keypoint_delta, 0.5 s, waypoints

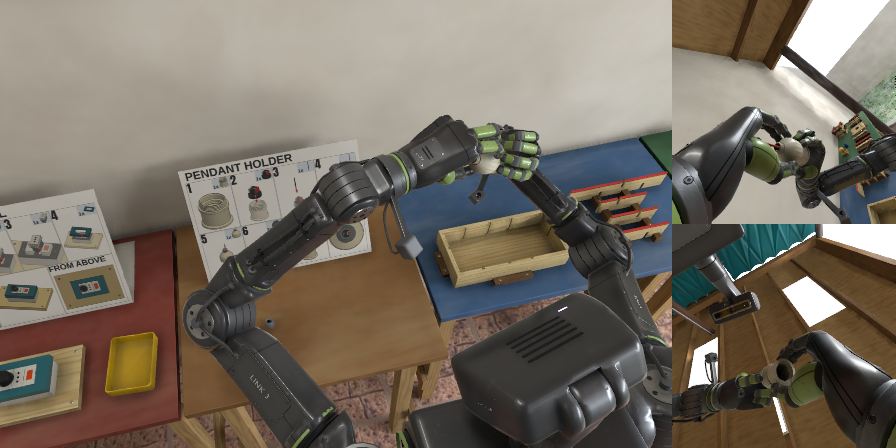R 213 595 559, -64 -61 -47, 72 -25 -65, 28, tips 15 24 124, 24 67 125, 6 67 125, -10 43 55, -22 42 51. L 189 574 541, 63 61 48, -64 76 -14, 33, tips 15 -21 125, 24 -69 126, 6 -69 125, -10 -43 56, -22 -42 51. Base. Camera 1137, -4 80 60, 100 4 0

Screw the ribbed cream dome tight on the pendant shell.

R498503499515512463485484541t505528491i498485495m499489496r500500500l501499501 L500500500510488503491510499t502470491i498516495m499513495r500500500l501500501 B500500500
